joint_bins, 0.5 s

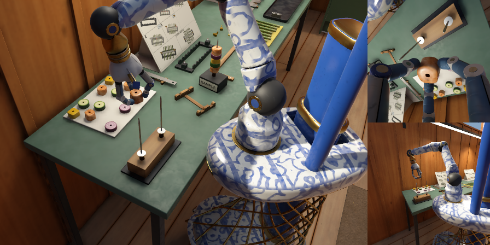R joints -116 -32 -105 97 -34 91 36, 427 -105 1071, -24 -11 -97, 92 -34 -19, 34, tips 0 -25 146, 22 12 146, -22 13 146. Torso joints 519. Base. Camera 518 673 1676, -22 -70 -68, -96 27 3

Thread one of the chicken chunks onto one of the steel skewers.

121 129 150 129 117 136 84 34 128 128 128 128 128 128 128 128 128 128 128 128 128
